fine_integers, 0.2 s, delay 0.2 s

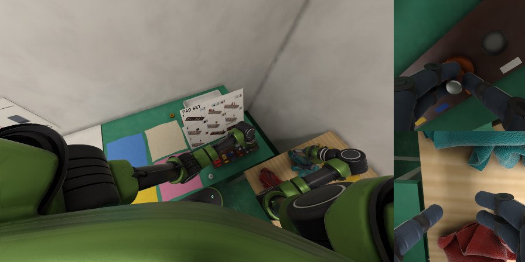R 372 -530 927, 0 0 -100, -78 -62 0, 34, tips 0 -26 145, 12 25 146, -12 25 146. L 429 -232 852, 2 11 -99, -23 -97 -11, 3, tips 0 10 144, 12 -8 146, -12 -12 147. Base. Head 8 62. Camera 97 6 1660, 46 7 -88, 14 -99 0
37157,-53030,92723,-28287,13593,11,3430,0,-2626,14506,1152,2491,14622,-1151,2535,14647,42878,-23191,85198,-30136,3497,-125,297,0,1017,14444,1152,-779,14600,-1152,-1201,14664,0,0,0,1395,10806

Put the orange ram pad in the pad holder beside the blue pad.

37169,-53037,92708,-28289,13593,17,3450,0,-2632,14502,1151,2585,14652,-1152,2543,14620,42874,-23189,85184,-30139,3497,-126,1175,0,1521,14466,1152,-1260,14610,-1151,-1690,14679,-22,5,-1,1392,10802
